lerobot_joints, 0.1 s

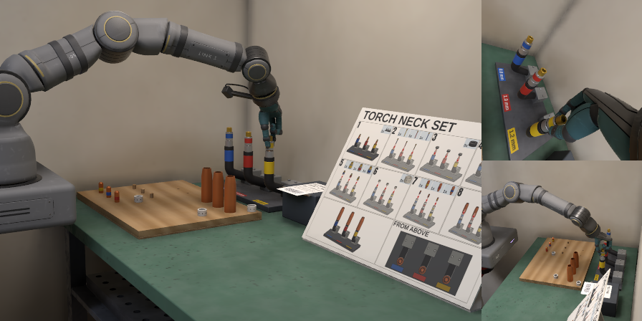R joints -6 58 -26 52 54 51 -61, 682 5 160, -1 -3 -100, 86 50 -2, 7, tips 12 24 105, 14 50 106, 6 37 59. Torso joints 570. Base. Camera -169 -1265 396, 51 84 -18, 86 -52 1
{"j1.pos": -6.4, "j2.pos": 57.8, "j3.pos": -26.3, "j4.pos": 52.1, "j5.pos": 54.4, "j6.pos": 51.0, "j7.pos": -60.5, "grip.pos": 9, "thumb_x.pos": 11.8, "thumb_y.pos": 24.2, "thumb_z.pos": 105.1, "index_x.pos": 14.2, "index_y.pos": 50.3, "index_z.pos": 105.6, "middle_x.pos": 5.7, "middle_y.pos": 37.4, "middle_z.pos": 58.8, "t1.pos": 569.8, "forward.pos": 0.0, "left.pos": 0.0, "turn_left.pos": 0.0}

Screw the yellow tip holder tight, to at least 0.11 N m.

{"j1.pos": -6.4, "j2.pos": 57.7, "j3.pos": -26.3, "j4.pos": 52.2, "j5.pos": 54.3, "j6.pos": 51.0, "j7.pos": -60.5, "grip.pos": 6, "thumb_x.pos": 14.2, "thumb_y.pos": 22.7, "thumb_z.pos": 105.1, "index_x.pos": 12.8, "index_y.pos": 51.8, "index_z.pos": 105.6, "middle_x.pos": 5.7, "middle_y.pos": 37.4, "middle_z.pos": 58.1, "t1.pos": 569.8, "forward.pos": -0.2, "left.pos": -0.1, "turn_left.pos": 0.0}
